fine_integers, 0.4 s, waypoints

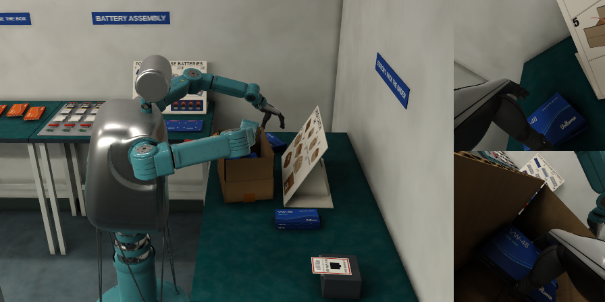R 480 162 77, 0 -1 -100, 3 100 -1, 83, tips 15 -1 126, 21 97 126, 4 96 126. L 684 431 96, 0 0 -100, -95 -31 0, 96, tips 16 12 123, 21 -106 124, 4 -106 126. Base. Camera 122 -1690 1066, 14 88 -45, 99 -16 -1
47966,16250,7736,-486,-31381,194,8265,1537,-118,12563,2143,9709,12601,410,9585,12643,68441,43067,9639,25453,-18398,13,9600,1554,1187,12283,2120,-10564,12392,376,-10621,12557,0,0,0

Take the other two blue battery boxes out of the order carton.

47611,14603,24072,-477,-31374,205,6800,1739,2786,12664,2029,7315,12780,421,9084,12648,68430,43077,9600,25453,-18398,9,9600,1559,1192,12280,2114,-10571,12388,382,-10640,12555,-2,1,-1
